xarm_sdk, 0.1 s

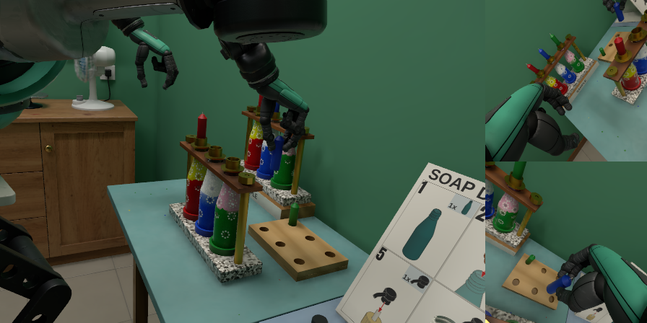R 510 -237 244, 0 -1 -100, 94 -35 1, 12, tips 15 33 124, 24 60 125, 6 59 125, -10 42 56, -22 42 51. L 477 170 306, 1 0 -100, -77 64 -1, 39, tips 15 -20 125, 24 -74 125, 6 -74 125, -10 -41 66, -22 -39 59. Base. Camera -54 -694 435, 68 67 -31, 72 -69 9
right.set_servo_cartesian([509.8, -237.4, 244.1, 179.7, 0.4, 69.8])
right.set_gripper_position(107)
right.move_thumb(15.1, 32.5, 123.7)
right.move_index(24.0, 60.5, 125.4)
right.move_middle(6.0, 58.8, 124.8)
right.move_ring(-10.5, 42.4, 56.2)
right.move_little(-22.0, 41.6, 51.3)
left.set_servo_cartesian([476.7, 169.6, 306.3, -179.5, 0.7, -129.7])
left.set_gripper_position(347)
left.move_thumb(14.9, -19.7, 124.6)
left.move_index(24.0, -74.0, 125.4)
left.move_middle(5.9, -73.8, 125.4)
left.move_ring(-9.8, -40.6, 66.0)
left.move_little(-21.5, -39.5, 59.4)
base.move(0.0, 0.0, 0.0)

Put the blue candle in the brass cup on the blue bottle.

right.set_servo_cartesian([484.2, -198.0, 269.1, 180.2, 0.5, 70.7])
right.set_gripper_position(4)
right.move_thumb(16.2, 43.2, 120.4)
right.move_index(22.7, 54.2, 123.3)
right.move_middle(6.0, 54.1, 122.9)
right.move_ring(-10.8, 42.6, 55.8)
right.move_little(-21.5, 41.2, 51.6)
left.set_servo_cartesian([477.0, 169.8, 306.1, -179.5, 0.7, -129.7])
left.set_gripper_position(346)
left.move_thumb(14.5, -19.2, 124.6)
left.move_index(24.0, -74.1, 125.6)
left.move_middle(5.6, -73.7, 125.4)
left.move_ring(-9.8, -40.6, 66.2)
left.move_little(-21.3, -39.4, 59.1)
